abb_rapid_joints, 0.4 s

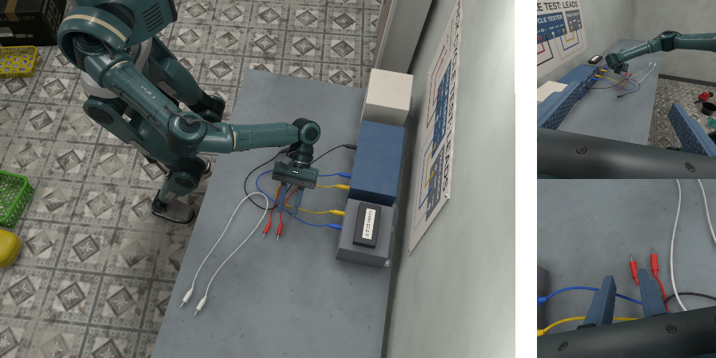R joints 78 32 -97 61 -134 103 125, 567 -408 878, -4 -77 -64, -100 5 0, 28. L joints 29 40 20 122 -66 89 -33, 372 218 1183, 26 -94 -22, -96 -22 -20, 110. Torso joints 384. Base. Camera 659 -950 2043, -12 47 -88, 97 23 -1
T_ROB_R: MoveAbsJ [77.7,31.8,-97.0,61.1,-134.1,102.7,125.1], vmax, fine, tool0;
T_ROB_R: g_MoveTo 28.1;
T_ROB_L: MoveAbsJ [28.6,39.5,20.4,121.6,-65.7,89.3,-33.5], vmax, fine, tool0;
T_ROB_L: g_MoveTo 110.0;
Set_torso [384.0];
Set_base [0.0,0.0,0.0];

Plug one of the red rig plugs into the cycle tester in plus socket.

T_ROB_R: MoveAbsJ [74.7,34.8,-98.2,62.0,-136.0,98.1,125.7], vmax, fine, tool0;
Set_base [-0.1,-0.3,0.0];
